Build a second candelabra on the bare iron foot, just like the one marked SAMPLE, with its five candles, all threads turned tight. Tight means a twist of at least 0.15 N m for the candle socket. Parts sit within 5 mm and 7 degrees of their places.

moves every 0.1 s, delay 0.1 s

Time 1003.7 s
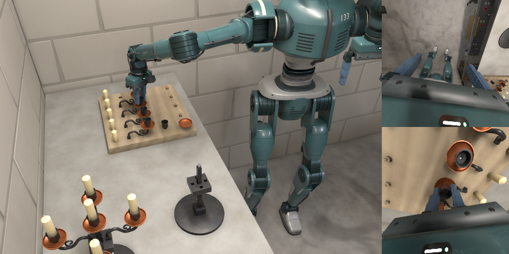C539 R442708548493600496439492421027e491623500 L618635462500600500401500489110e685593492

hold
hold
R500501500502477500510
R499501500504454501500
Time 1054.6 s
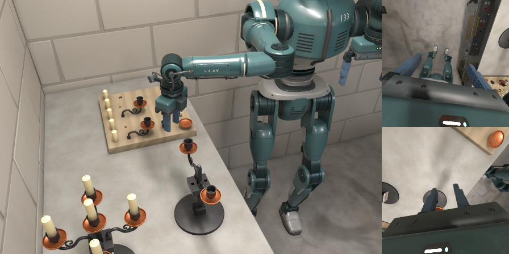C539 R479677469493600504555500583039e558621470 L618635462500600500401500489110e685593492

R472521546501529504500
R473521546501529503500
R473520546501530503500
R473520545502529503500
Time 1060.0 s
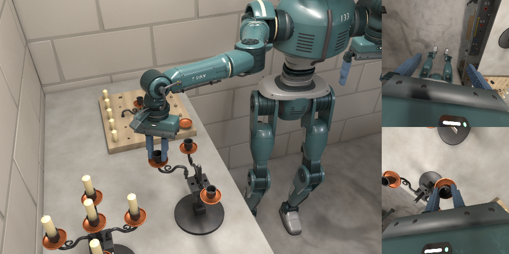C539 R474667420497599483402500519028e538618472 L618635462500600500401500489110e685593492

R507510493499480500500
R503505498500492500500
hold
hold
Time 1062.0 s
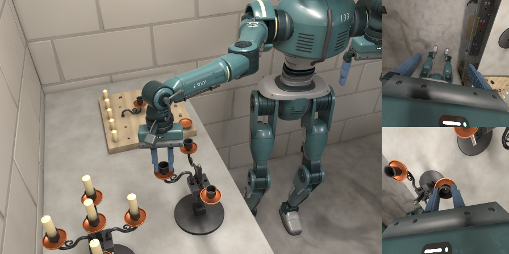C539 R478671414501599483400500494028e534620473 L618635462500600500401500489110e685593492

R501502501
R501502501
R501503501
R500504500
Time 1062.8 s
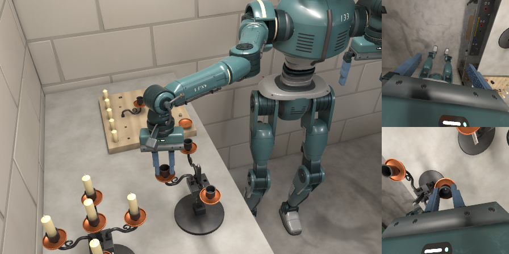C539 R478675414501599483400500494028e535621472 L618635462500600500401500489110e685593492

R500505501
R500505501
R500505500
R500504500
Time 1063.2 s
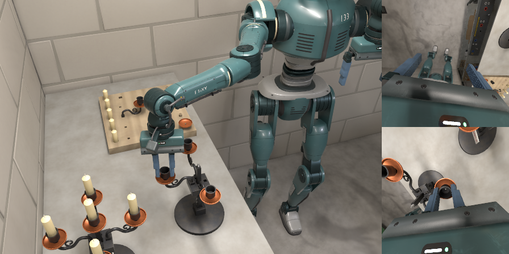C539 R478677414501599483400500494028e535622472 L618635462500600500401500489110e685593492

hold
hold
hold
R500501500500500501511
hold
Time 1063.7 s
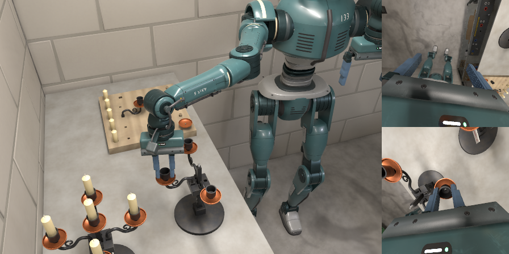C539 R478678414501598483400500494028e535623472 L618635462500600500401500489110e685593492

hold
hold
R500493501
R500480503
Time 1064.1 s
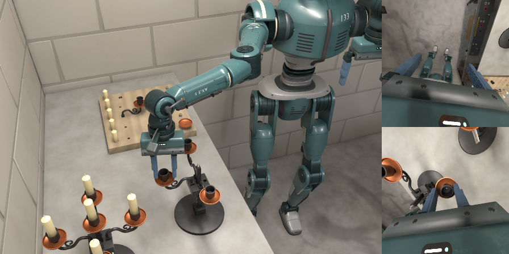C539 R478678415500599483400499494039e536623472 L618635462500600500401500489110e685593492

R497480512500506499500
R493494527499516499500
R489506540499526500500
R486511550499533500500
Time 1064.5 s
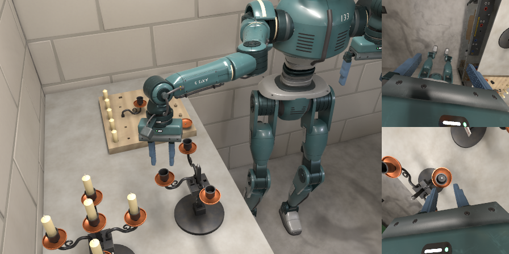C539 R476672423498598481401500511039e540619471 L618635462500600500401500489110e685593492

R483512556498537500500
R483512558498538500500
R483512558498538501500
R483512558499538501500
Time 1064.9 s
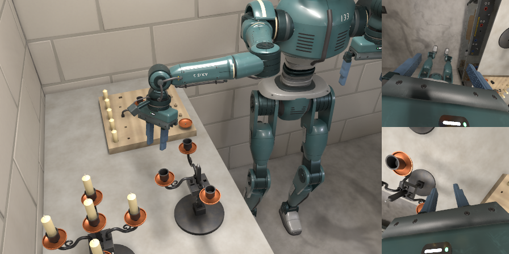C539 R469677448488597482422502562039e549620470 L618635462500600500401500489110e685593492

R483512558499537501500
R483512559499538502500
R483512558499538502500
R483512559499538502500
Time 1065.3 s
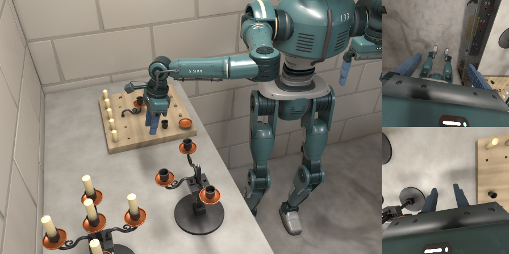C539 R461682473477597489469503595039e549623470 L618635462500600500401500489110e685593492

R484512560500537502500
R485511559500537502500
R485511560500538503500
R485511559500537503500
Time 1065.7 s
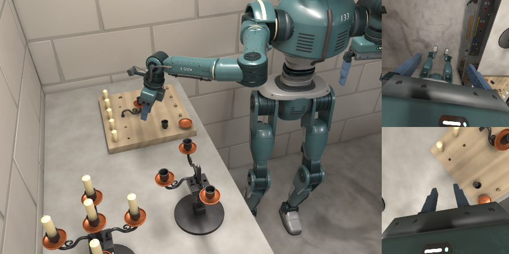C539 R454688500471596503526504596039e541628471 L618635462500600500401500489110e685593492

R486511559501537502500
R486511559501538502500
R487510557502536503500
R488510554502534502500
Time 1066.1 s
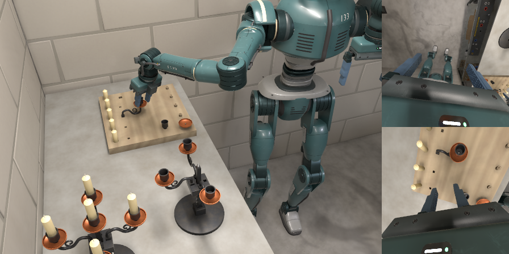C539 R448693526475595520575506566039e526633474 L618635462500600500401500489110e685593492

R490509546501529502500
R493506534501522501500
R496503519501513501500
hold
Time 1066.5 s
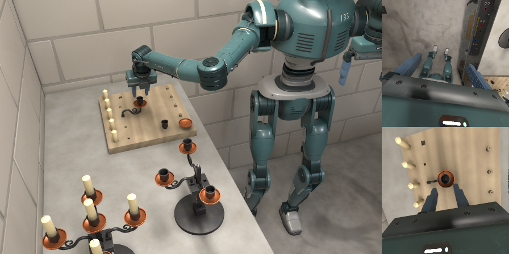C539 R444696544483594530594507532039e513637481 L618635462500600500401500489110e685593492

R500500501
hold
hold
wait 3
R499508503498500499500
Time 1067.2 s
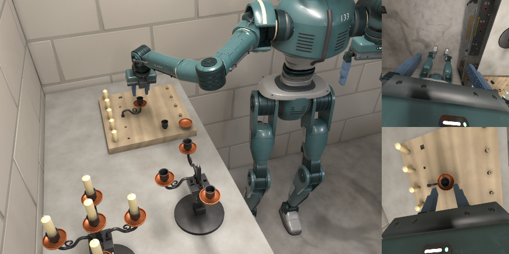C539 R444696545483594531595507531039e511638482 L618635462500600500401500489110e685593492

R497516506497500499500
R496519507498500499500
R496520506
R497518506
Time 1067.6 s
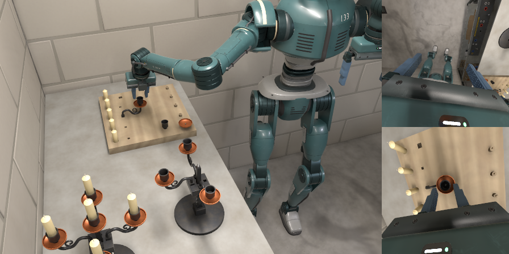C539 R442702547484595528595507531039e508639484 L618635462500600500401500489110e685593492

R498515504
R499509503
hold
hold
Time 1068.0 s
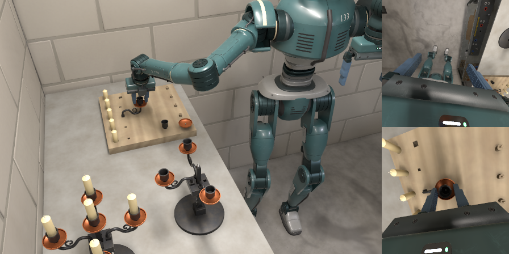C539 R441709549485595528595506531039e506641486 L618635462500600500401500489110e685593492

hold
R500500499500500500461
hold
hold
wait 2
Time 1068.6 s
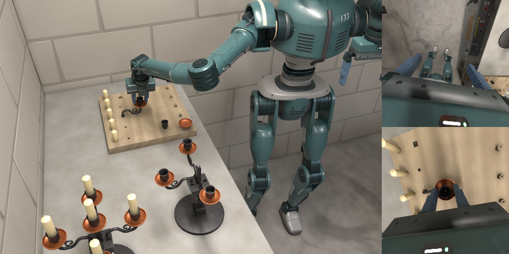C539 R441709549484595528595506531034e506641486 L618635462500600500401500489110e685593492

hold
hold
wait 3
R500491501
R501477501
